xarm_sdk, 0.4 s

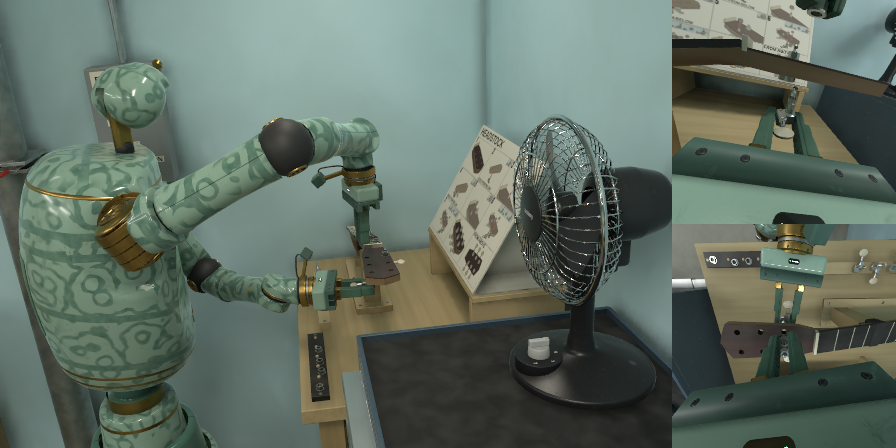R 528 -139 250, -2 0 -100, 2 100 0, 12. L 534 -139 130, 93 -37 2, -37 -93 0, 24. Base. Camera 124 -1350 735, 26 91 -33, 95 -30 -9
right.set_servo_cartesian([527.8, -139.2, 250.0, -179.9, -0.9, 178.7])
right.set_gripper_position(95)
left.set_servo_cartesian([534.0, -138.5, 129.6, -13.8, -89.0, 172.0])
left.set_gripper_position(185)
base.move(0.0, 0.0, 0.0)

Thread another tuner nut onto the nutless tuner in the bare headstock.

right.set_servo_cartesian([532.8, -139.6, 248.3, -179.6, -0.5, 181.3])
right.set_gripper_position(0)
left.set_servo_cartesian([534.0, -137.9, 129.9, -14.4, -88.9, 172.7])
left.set_gripper_position(3)
